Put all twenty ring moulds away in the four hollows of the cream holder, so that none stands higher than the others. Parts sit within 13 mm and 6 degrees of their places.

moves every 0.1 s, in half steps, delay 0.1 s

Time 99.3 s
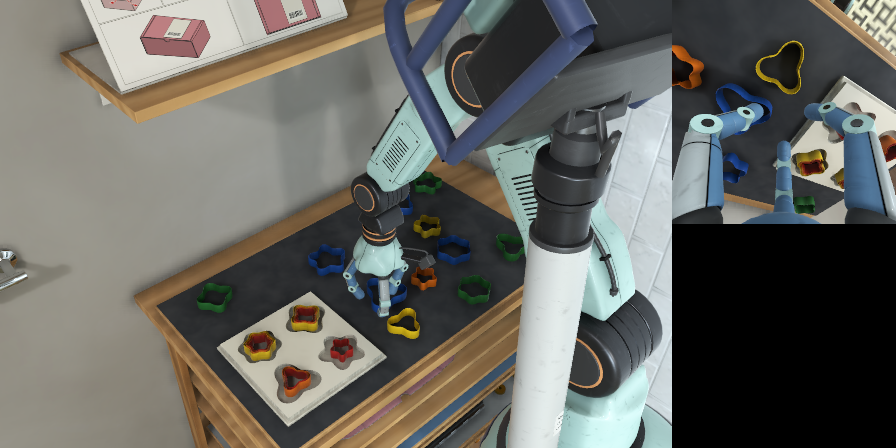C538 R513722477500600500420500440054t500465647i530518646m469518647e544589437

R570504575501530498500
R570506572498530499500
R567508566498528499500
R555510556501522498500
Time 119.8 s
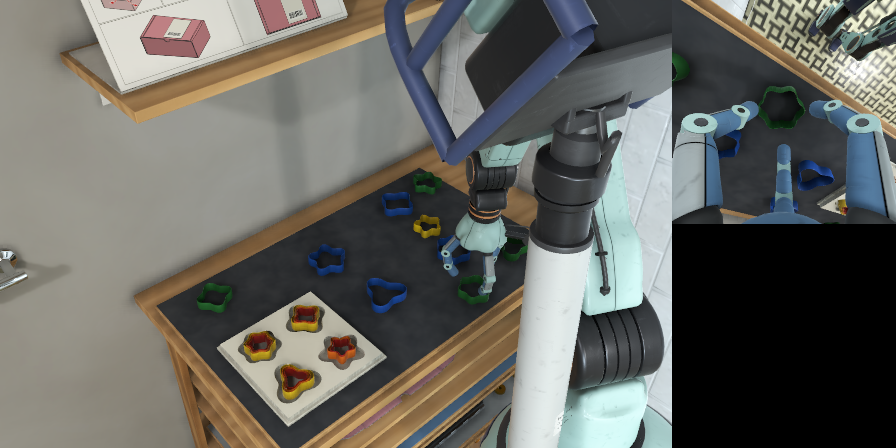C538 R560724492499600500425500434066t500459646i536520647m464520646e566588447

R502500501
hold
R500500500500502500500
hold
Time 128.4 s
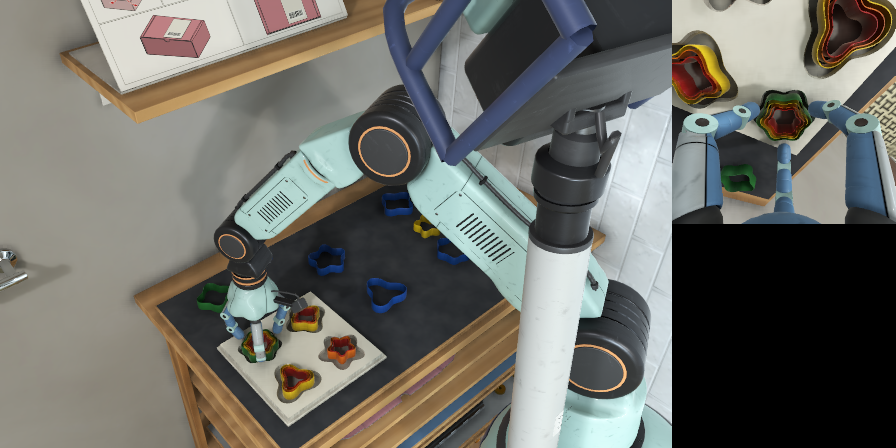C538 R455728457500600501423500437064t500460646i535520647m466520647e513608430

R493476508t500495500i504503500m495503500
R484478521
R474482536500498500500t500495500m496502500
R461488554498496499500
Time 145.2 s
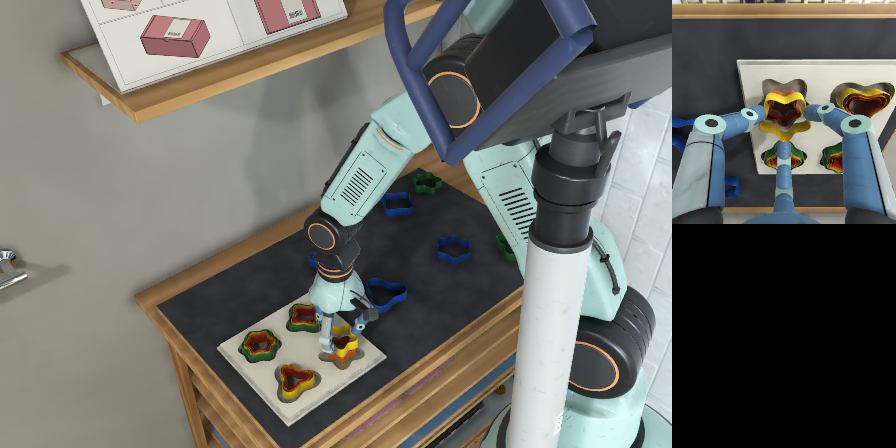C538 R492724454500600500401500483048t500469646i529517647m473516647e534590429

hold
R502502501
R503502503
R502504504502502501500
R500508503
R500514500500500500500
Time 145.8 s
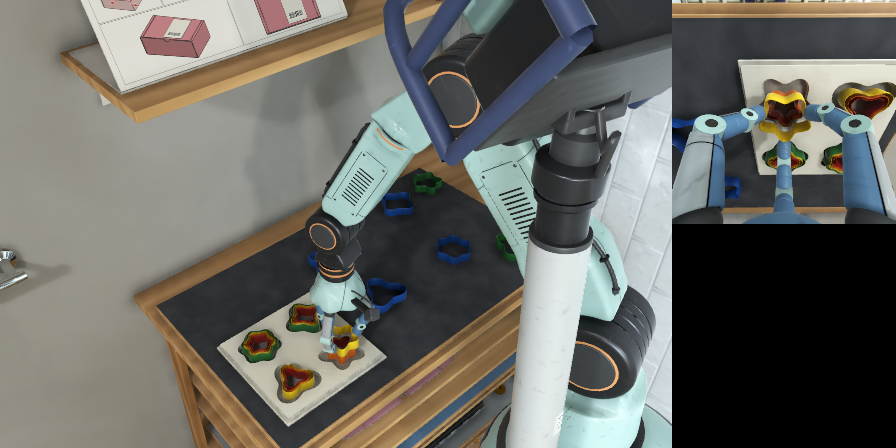C538 R492724455500600500401500484048t500469646i529517647m473516647e534590429

R500516500
R500518500i496497498m504497498
R501516498
R500514497
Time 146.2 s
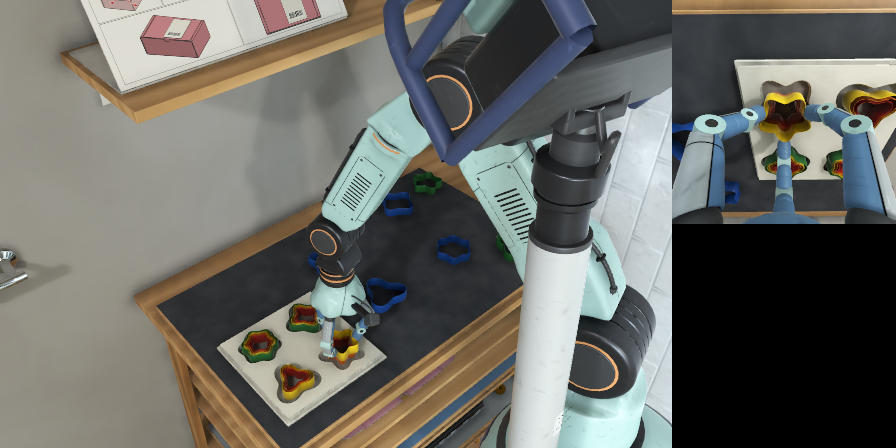C538 R492727455500600500401500484048t500469646i529517646m473516647e532592430

R498510499
R500506500500502500500
hold
hold
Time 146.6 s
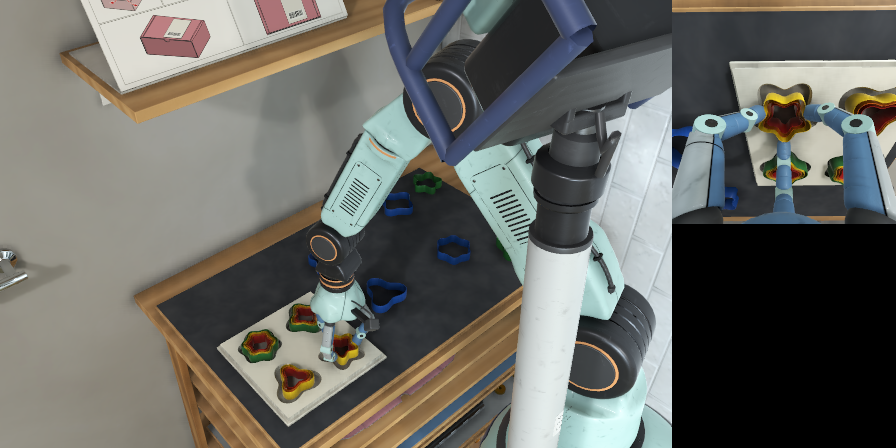C538 R492730455500600500401500484048t500468646i529516646m473515646e531593431

R500502500
hold
R500500500
hold
hold
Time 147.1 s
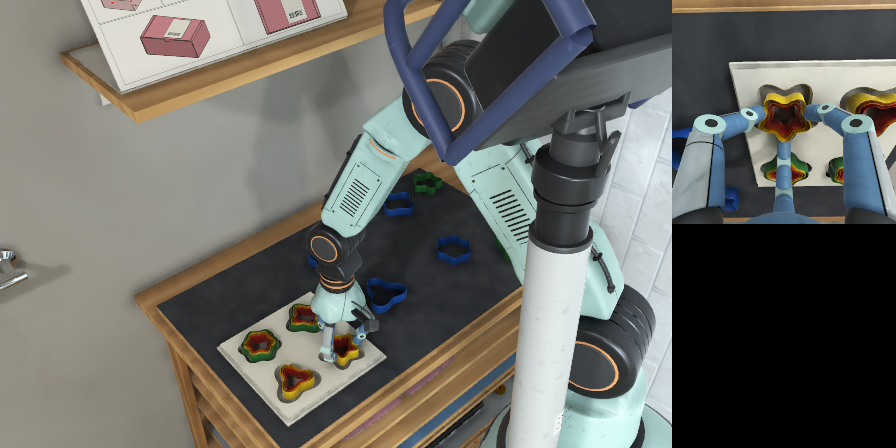C538 R492730455500600500401500485048t500468646i529516646m473515646e530594431

R500502500t500503499i497498499m503498499
Rt500501500i499499500m501499500
Rt500499500i501501500m499501500
Rt500497500i503502500m497502500
Rt500497500
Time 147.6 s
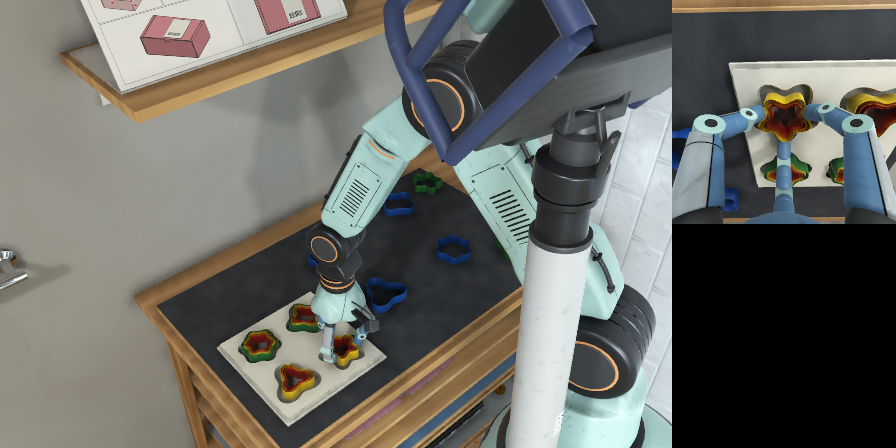C538 R492730455500600500401500485050t500467647i530517646m472516646e530594431

hold
Rt500498500i500500501m498501500
R500496500
R500492500
R500486500t500499500m499501500
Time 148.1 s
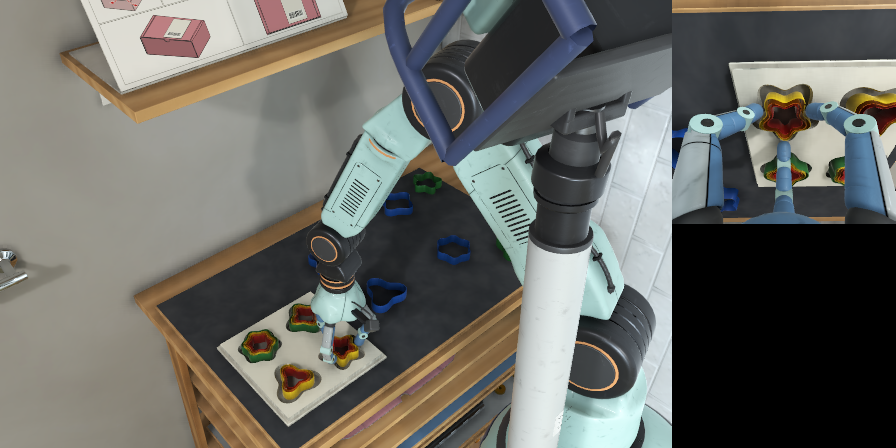C538 R492730455500600500401500485056t500464647i532518647m469518646e530594431

R500482500
R503478503
R509476505500504500500t500501500i498499500m501499500
R524478515500510500500i499500500m501500500
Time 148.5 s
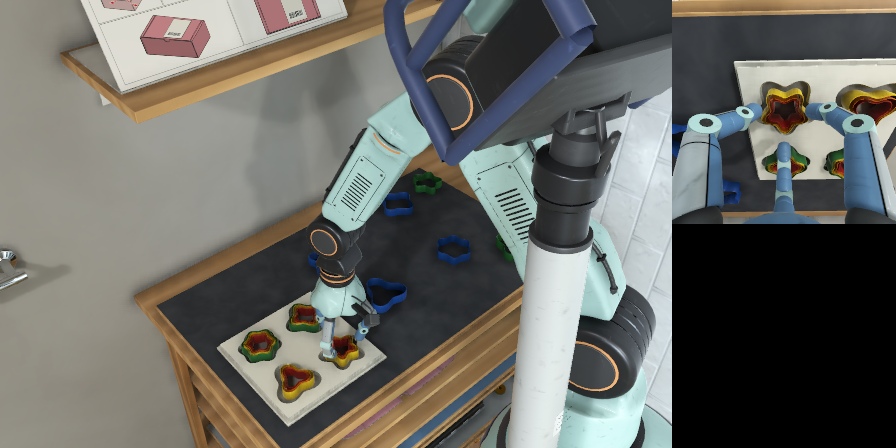C538 R492726455499600500401499485057t500463647i531518647m468518646e533591430

R539482529500516500500
R558488543500524500500
R573492553500532500500
R583496560500536500500
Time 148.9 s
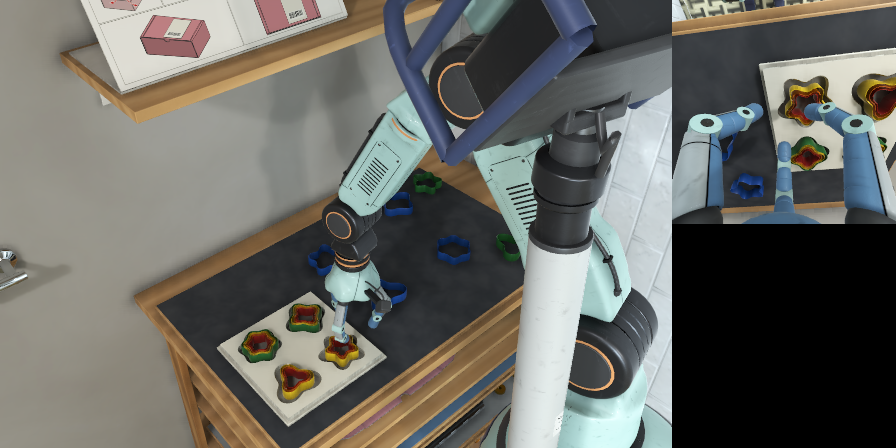C538 R500722461499600500400499497055t500464647i530518647m469518646e539588431

R589500562500538497500
R589500562500538497500
R586500562501536498500
R588500563501538498500
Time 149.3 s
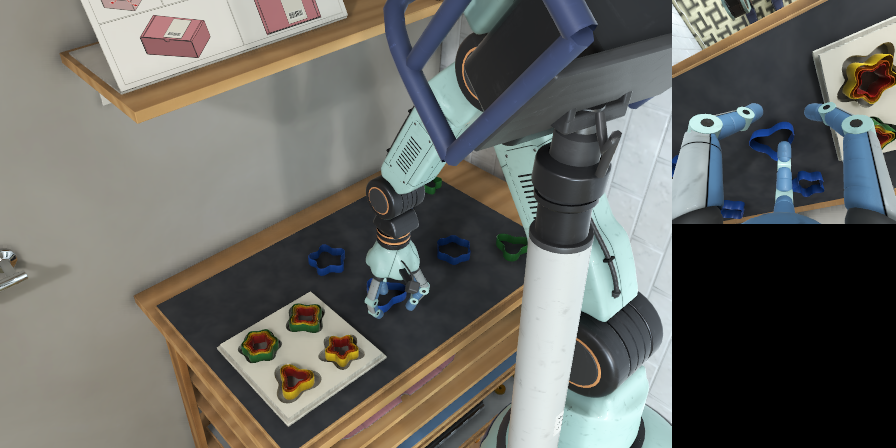C538 R519722473499600500403499524055t500464647i530518647m469518646e548587436

R589500562501538498500
R588500563501538498500
R588500563500538497500
R585502561500536497500
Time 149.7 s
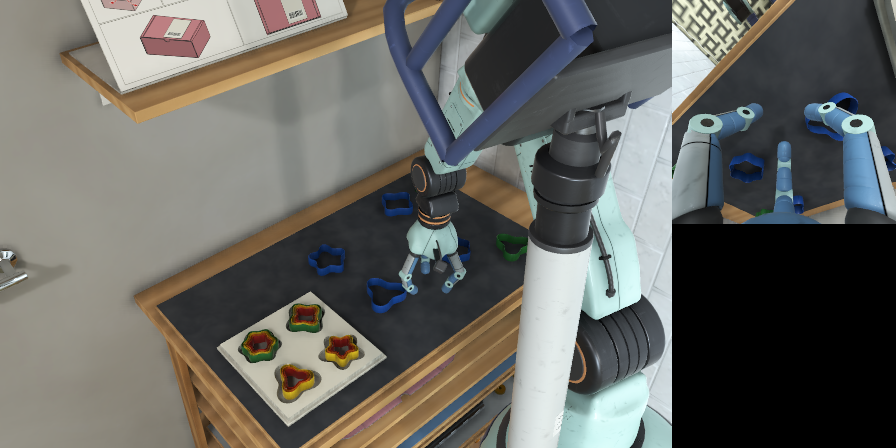C538 R538722487499600500414499550055t500464647i530518647m469518646e557587442

R579502556501532498500
R566502547501528498500
R549502535501522498500
R530500521501512498500
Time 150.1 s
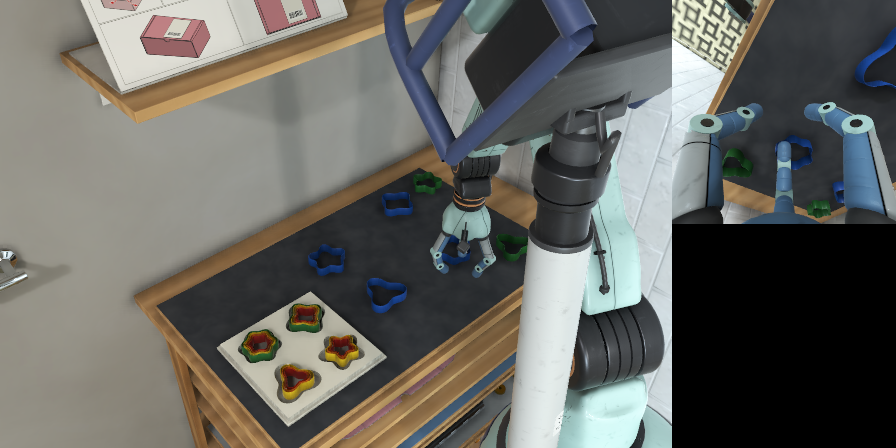C538 R555722499500600500429500570055t500464647i530518647m469518646e564590449

R513500509501506498500
hold
hold
R500500500
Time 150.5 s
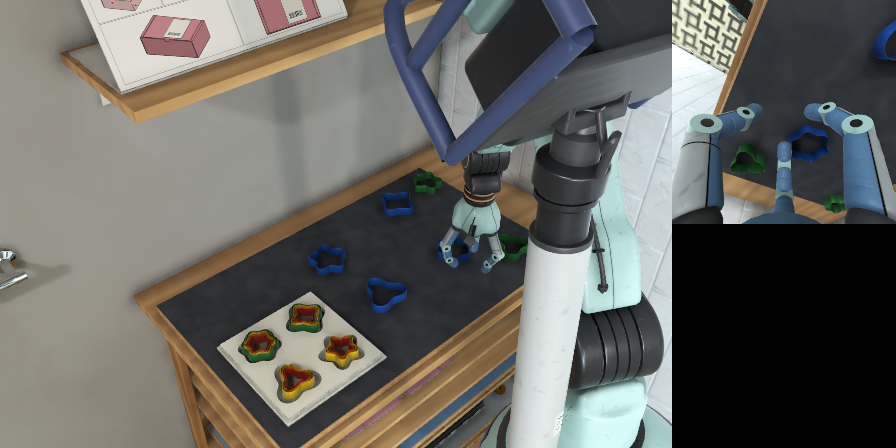C538 R559722502500600500433500574055t500464647i530518647m469518646e566590450

hold
hold
B500496500
B500490500
B500484500
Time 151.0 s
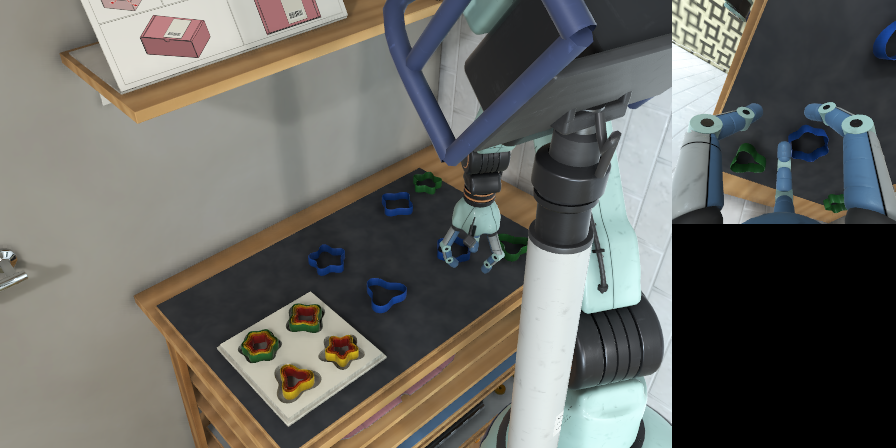C538 R560722502500600501433500574055t500464647i530518647m469518646e566590450

B500478500
B501473500
B501468500
B501466500
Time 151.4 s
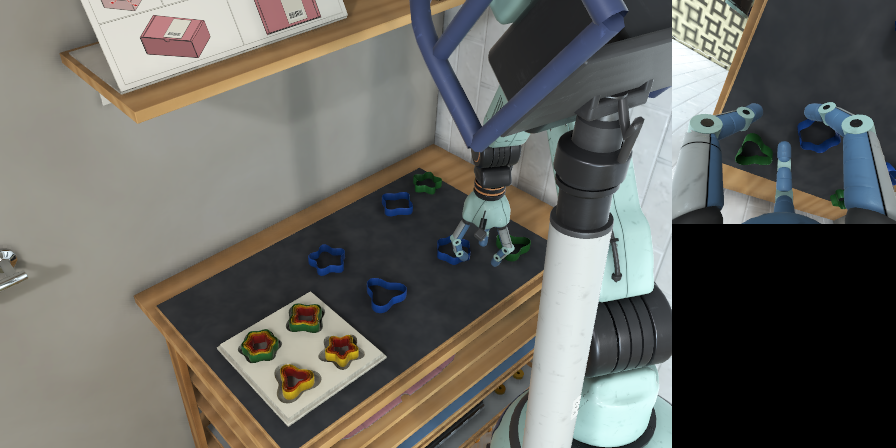C538 R566722507500600501433500574055t500464647i530518647m469518646e573590456

B501465501
B500466501
B500468500
B500470500
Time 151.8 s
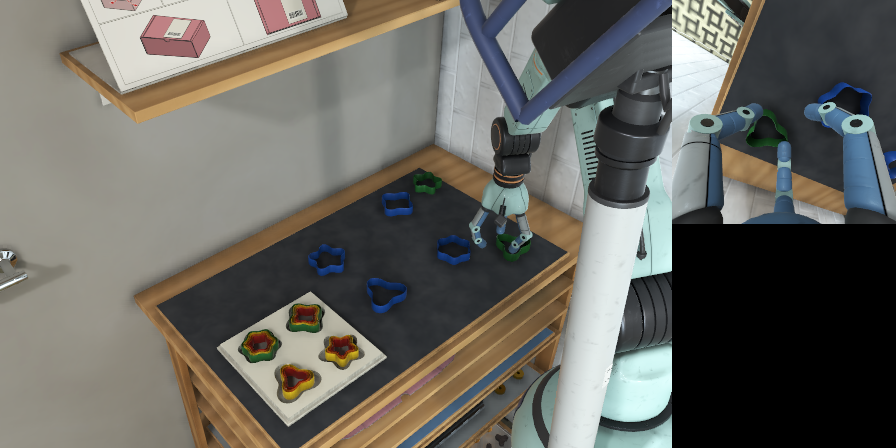C538 R578722518500600500433500574055t500464647i530518647m469518646e584590466

B501475500
B501480500
B500487500
B500493500
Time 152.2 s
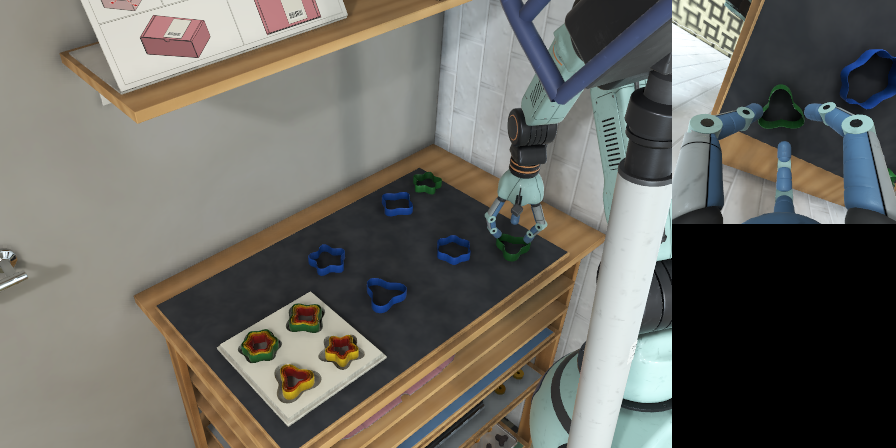C538 R586722525500600500433500574055t500464647i530518647m469518646e592590473

hold
hold
hold
hold
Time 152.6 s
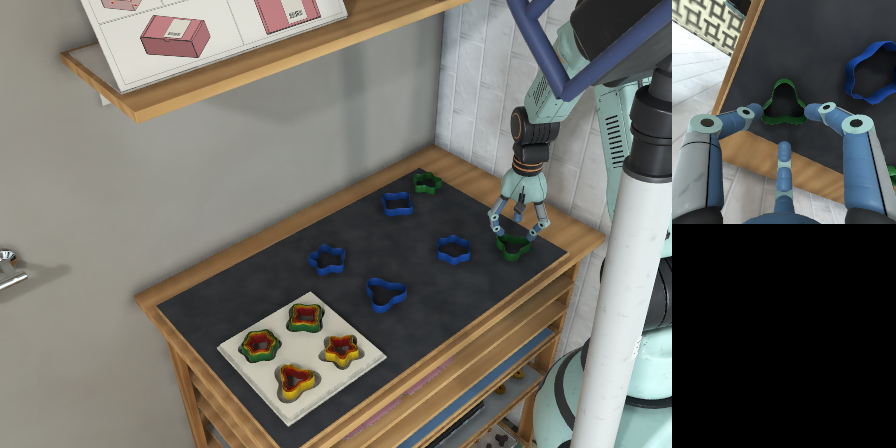C538 R587722526500600500433500574055t500464647i530518647m469518646e594590474

hold
hold
hold
hold
hold
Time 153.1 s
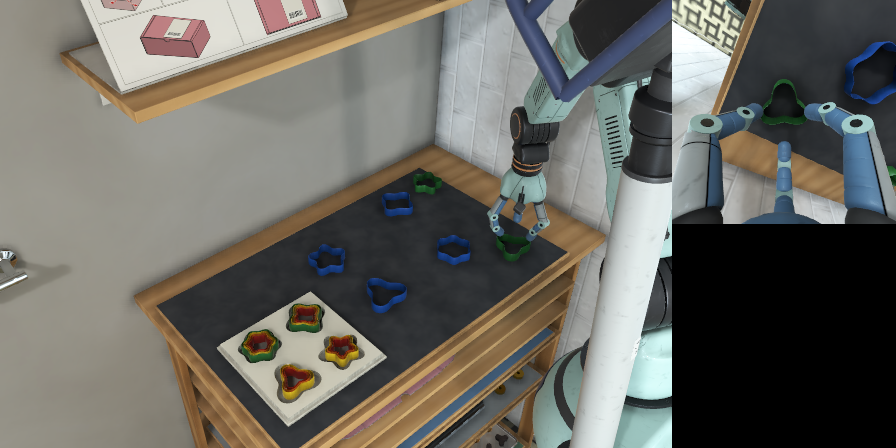C538 R587722526500600500433500574055t500464647i530518647m469518646e594590474

R500502500
R500506500
R500508500
R500512500
R501516498
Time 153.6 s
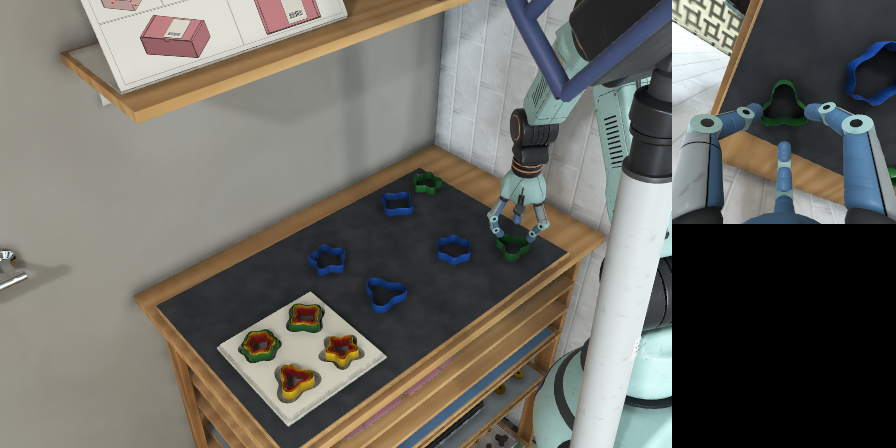C538 R587723526500600500433500574055t500464647i530518647m469518646e594591475

R501518498
R500518500
R500518500
R500518500
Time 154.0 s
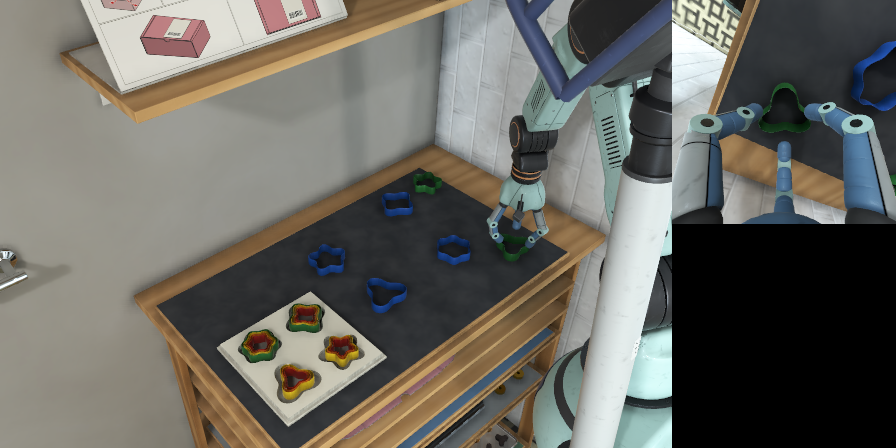C538 R588727526500600500433500574055t500464647i530518647m469518646e593593477

R500518500
R500516500t500505500i495497500m504497500
R500514500
R500510500t500505500
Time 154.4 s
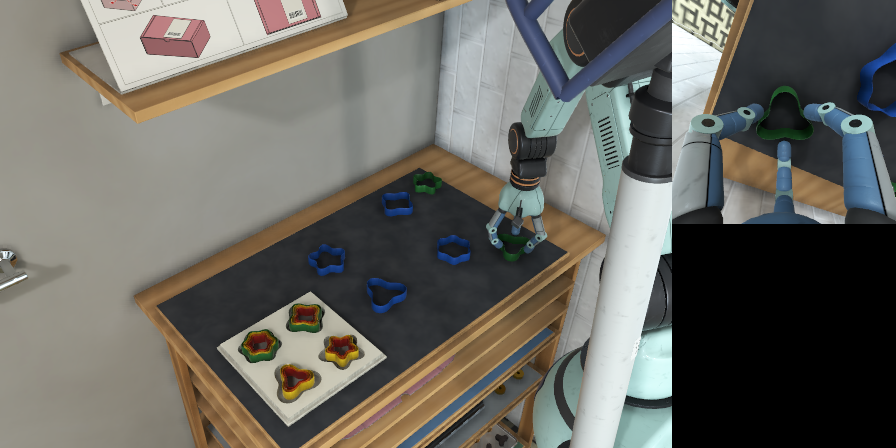C538 R588731526500600500433500574050t500467647i528517647m471517646e593595480

Rt500505500i495497500m504498500
R500502500t500505500i495497500m504498500
Rt500502500i497498499m502499500
Rt500503498i495496497m505497498
hold
Ri495497498
Rm503498499
hold
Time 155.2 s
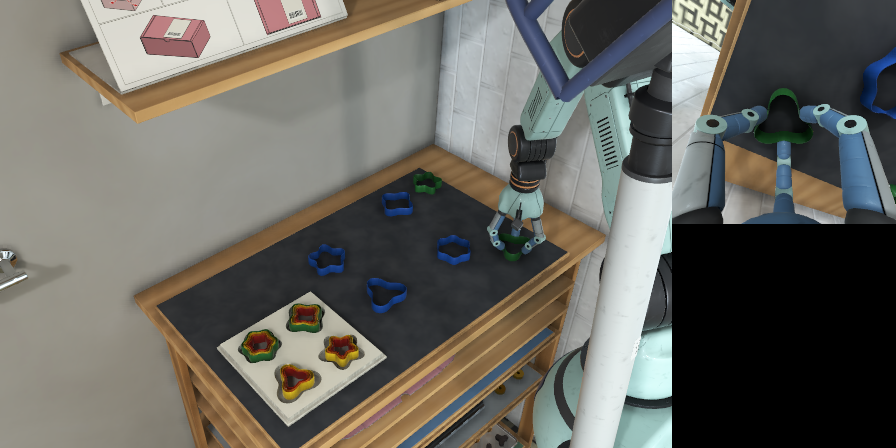C538 R588732526500600500433500574043t500470646i525514646m474515646e592596481

hold
R500496500
R500490500
R500482500
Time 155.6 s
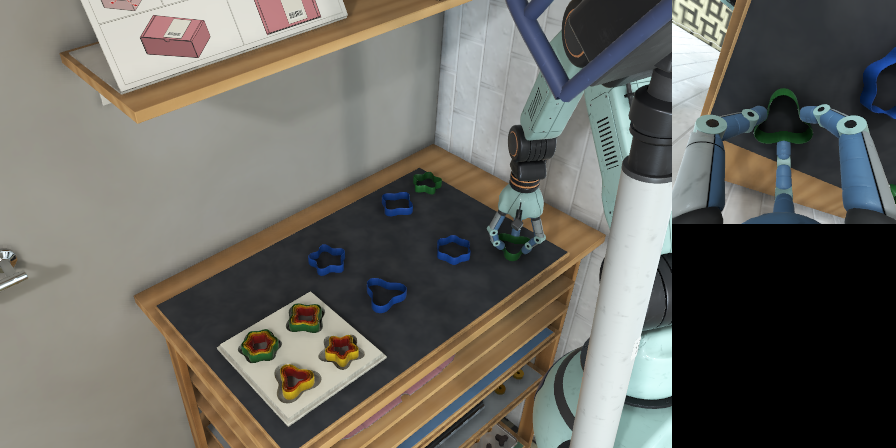C538 R588732526500600500433500574043t500470646i525515646m473515646e593595481

R498474499
R498470499499498502500
R494470495499496502500
R482472487500490500500
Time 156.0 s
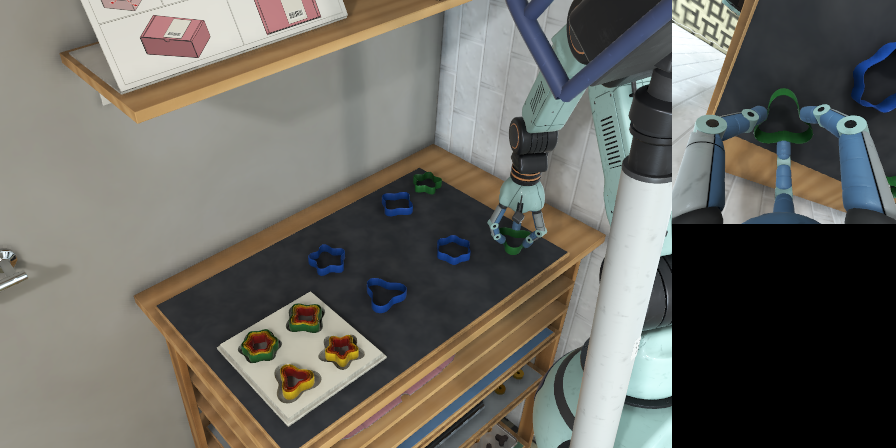C538 R587726526500600500432500574043t500470646i525515646m473515646e593593477

R469472475500484500500
R453480462500476500500
R439486452500468500500
R428494445500464500500
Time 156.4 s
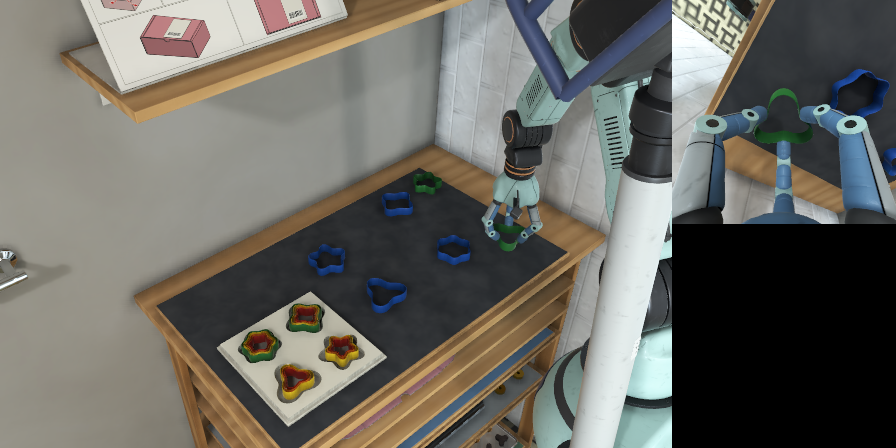C538 R581721520500600500424500565043t500470646i525515646m473515646e591588471

R425498443500462500500
R425500440499462502500
R424500439499462502500
R424500439499460502500
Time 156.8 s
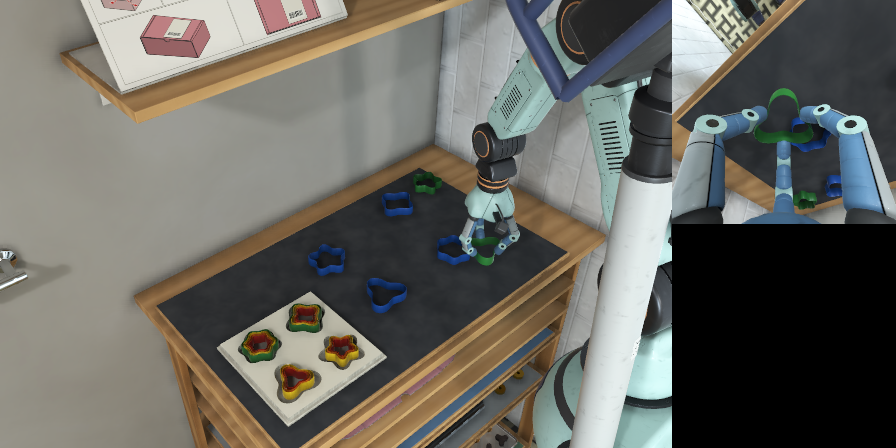C538 R565720508500600501409500542043t500470646i525515646m473515646e584586464

R425498440499460502500
R425498440499462502500
R425500440499462502500
R425500440499462502500
